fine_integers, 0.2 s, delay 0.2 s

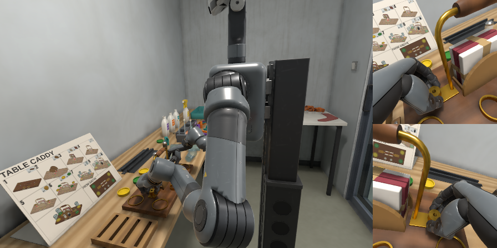R 395 -132 51, 15 31 -94, 96 -28 6, 20, tips 17 30 123, 25 66 124, 6 67 124, -13 41 58. L 397 96 51, 2 -34 -94, -99 13 -6, 19, tips 17 -31 123, 25 -65 124, 6 -67 124, -13 -41 58. Base. Camera 16 722 545, 30 -91 -27, -95 -29 -6
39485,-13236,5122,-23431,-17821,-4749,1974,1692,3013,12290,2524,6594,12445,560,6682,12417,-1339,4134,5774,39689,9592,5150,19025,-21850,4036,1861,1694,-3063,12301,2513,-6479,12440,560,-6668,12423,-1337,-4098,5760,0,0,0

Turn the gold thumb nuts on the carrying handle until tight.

39571,-13363,5326,-28474,-10505,-5466,521,1794,4052,12002,2519,5940,12238,560,6021,12207,-1342,4255,5654,39748,9466,5161,11702,-25784,2991,357,1817,-3978,11997,2528,-6036,12330,560,-6049,12231,-1326,-4119,5733,5,-1,-4
